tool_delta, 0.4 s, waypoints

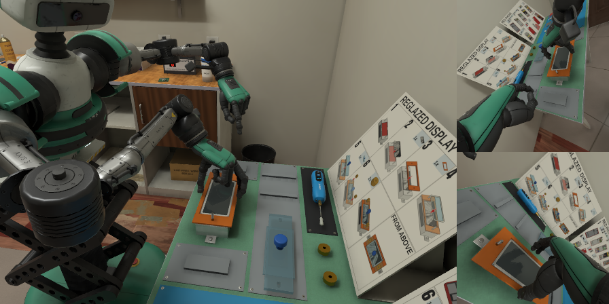R -16 458 594, -2 98 -22, 99 -1 -14, 82, tips 15 -2 125, 24 95 126, 6 95 126, -10 41 63, -22 40 57. L 11 393 849, 0 100 1, -58 0 81, 0, tips 33 -78 95, 29 -110 121, 5 -40 64, -10 -38 59, -22 -38 54. Base. Camera 513, 0 51 86, 100 -1 0

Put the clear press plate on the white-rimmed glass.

R498500494500500499494t500505500i500496500m500495500r500499502l501499503 Lt500499499m500500500r500500500l500500500 B500500500
